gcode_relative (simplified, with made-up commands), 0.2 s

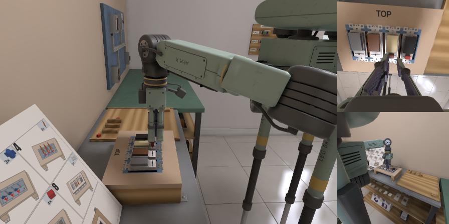R 598 -8 111, 0 0 -100, -12 -99 0, 19. Base. Camera 700 553 405, -23 -90 -37, -97 23 2

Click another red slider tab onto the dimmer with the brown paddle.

G91 G1 X11.3 Y-34.7 Z10.4 A0.0 B-0.1 C14.6 S19.2
